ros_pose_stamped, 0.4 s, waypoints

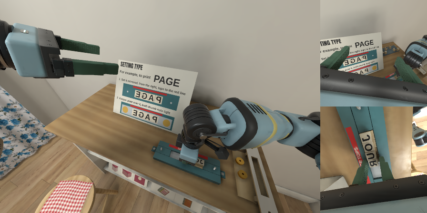R 398 -94 859, 2 -2 -100, -94 34 -2, 27. L 468 141 1196, 63 -71 -31, -77 -63 -11, 110. Base. Camera 214 2 1273, 75 2 -66, 2 -100 0
right_pose: {position: {x: 0.3975, y: -0.0945, z: 0.8587}, orientation: {x: -0.574, y: 0.818, z: -0.013, w: 0.001}}
right_gripper: {position: 0.0273}
left_pose: {position: {x: 0.4678, y: 0.1405, z: 1.1962}, orientation: {x: 0.718, y: -0.376, z: 0.546, w: 0.210}}
left_gripper: {position: 0.1100}
base: {forward: 0.0000, left: 0.0000, turn_left: 0.000}

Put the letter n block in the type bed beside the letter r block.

right_pose: {position: {x: 0.4146, y: -0.1087, z: 0.8986}, orientation: {x: -0.484, y: 0.875, z: -0.013, w: 0.000}}
left_pose: {position: {x: 0.4677, y: 0.1403, z: 1.1964}, orientation: {x: 0.718, y: -0.376, z: 0.546, w: 0.210}}
base: {forward: 0.0000, left: 0.0002, turn_left: 0.000}
